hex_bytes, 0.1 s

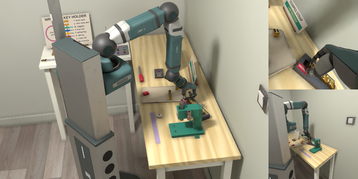R 233 1230 1633, 2 100 -3, 91 -1 42, 16, tips 15 24 125, 15 68 126, 7 43 69. Base. Camera 1275, -4 57 82, 100 7 0

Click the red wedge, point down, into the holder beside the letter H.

800800800800800800D3A800800800800800800800806812800800800
